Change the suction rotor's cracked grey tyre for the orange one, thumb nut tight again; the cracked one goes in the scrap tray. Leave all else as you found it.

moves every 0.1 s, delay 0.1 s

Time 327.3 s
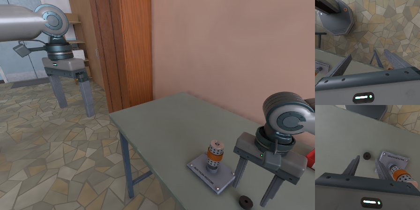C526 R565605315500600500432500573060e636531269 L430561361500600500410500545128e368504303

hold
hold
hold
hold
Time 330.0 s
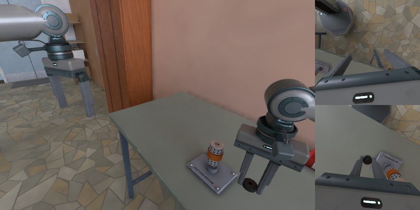C526 R563593319500600500416500554034e634527270 L430561361500600500410500545128e368504303

R477446542500463500500e464482529
R474453548500462500500
R473464550501462500500
R473477549501462500500
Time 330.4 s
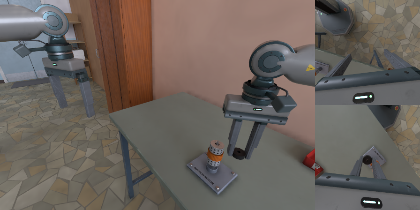C526 R556577333500600499401500517034e621522280 L430561360500600500410500545128e368504303

R478492541501465500500
R485504527501470500500
R492509514501478500500
R497507505501487500500
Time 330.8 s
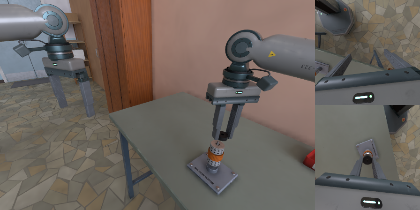C526 R550576343500600499402500482034e613524288 L430561360500600500410500544128e368504303

R499503501
hold
hold
hold
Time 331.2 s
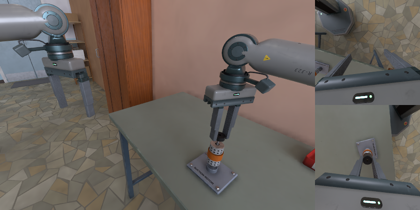C526 R550577344500600500403500477034e613525289 L430561360500600500410500545128e368504303

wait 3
R501499498
hold
hold
R501500498
R501502498
R501505498
R501507499
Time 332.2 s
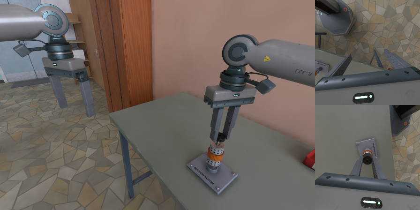C526 R550578344500600500403500477034e613526289 L430561360500600500410500545128e368504303

R501509499
R500509499500502500500
R501507498500513500500e500500500
R501504498500527500500e500495498
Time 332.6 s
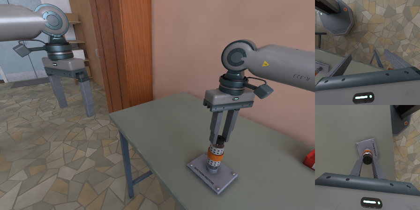C526 R550581344500600500402500480034e613527289 L430561360500600500410500545128e368504303

R501501499500546500500e498489497
R501501499500562500500
R501501499500572500500
R501501499500577500500
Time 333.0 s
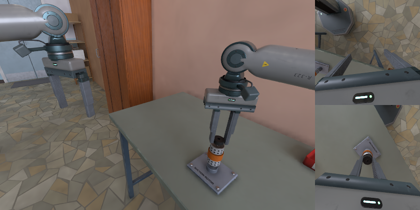C526 R550581344500600500407500536034e613523288 L430561360500600500410500545128e368504303

R501501499500579500500e496481494
R501501499500581500500
R502501499500582500500
R502501499500583500500e492478493
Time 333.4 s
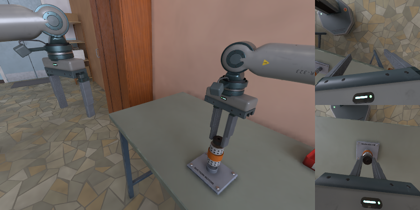C526 R550581344500600500467500594034e612517286 L430561360500600500410500545128e368504303

R502501499500583500500
R502501498500583500500
R501501498500583500500e488476493
R501501498500583500490
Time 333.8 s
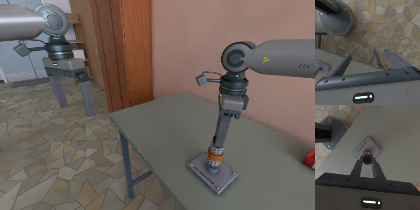C526 R550581344499600500553500585032e610510283 L430561360500600500410500545128e368504303

R501501498500583500490
R501501498500582500490e483474493
R501501498499582500500
R501501498499582500500
